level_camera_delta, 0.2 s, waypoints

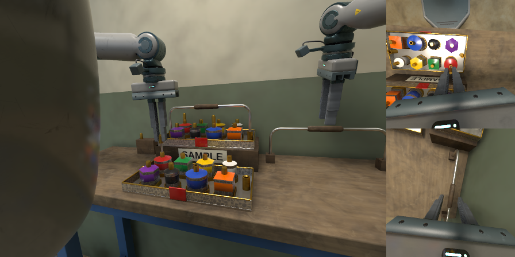R 394 101 536, 6 99 16, 33 -17 93, 46. L -109 130 544, 1 100 0, -99 1 15, 11. Camera 256, -1 20 98, 100 6 0

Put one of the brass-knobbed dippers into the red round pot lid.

R500500500 L499524500500500500489
